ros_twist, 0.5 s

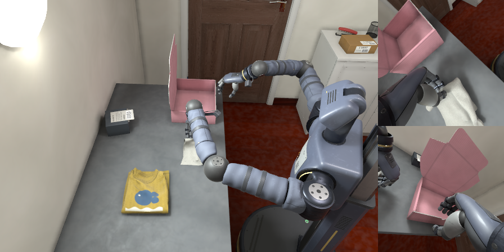R 525 -287 967, 17 0 -98, 98 1 17, 39, tips 15 20 124, 21 74 125, 4 74 125, -13 75 122, -28 76 109. L 581 -41 847, -12 36 -92, -29 88 38, 0, tips 17 -42 123, 22 -56 126, 4 -53 125, -13 -49 122, -28 -50 110. Base. Camera 255 853 1879, 27 -66 -70, -92 -39 1

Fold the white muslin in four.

right_twist: {linear: {x: 0.000, y: 0.000, z: 0.000}, angular: {x: 0.00, y: 0.00, z: 0.00}}
right_gripper: {position: 0.039}
right_thumb: {thumb_x: 0.000, thumb_y: 0.000, thumb_z: 0.000}
right_index: {index_x: 0.000, index_y: 0.000, index_z: 0.000}
right_middle: {middle_x: 0.000, middle_y: 0.000, middle_z: 0.000}
right_ring: {ring_x: 0.000, ring_y: 0.000, ring_z: 0.000}
right_little: {little_x: 0.000, little_y: 0.000, little_z: 0.000}
left_twist: {linear: {x: 0.005, y: -0.014, z: -0.046}, angular: {x: 0.08, y: 0.02, z: 0.00}}
left_gripper: {position: 0.000}
left_thumb: {thumb_x: 0.000, thumb_y: 0.000, thumb_z: 0.000}
left_index: {index_x: 0.000, index_y: 0.000, index_z: 0.000}
left_middle: {middle_x: 0.000, middle_y: 0.000, middle_z: 0.000}
left_ring: {ring_x: 0.000, ring_y: 0.000, ring_z: 0.000}
left_little: {little_x: 0.000, little_y: 0.000, little_z: 0.000}
cmd_vel: {linear: {x: 0.000, y: 0.000}, angular: {z: 0.000}}
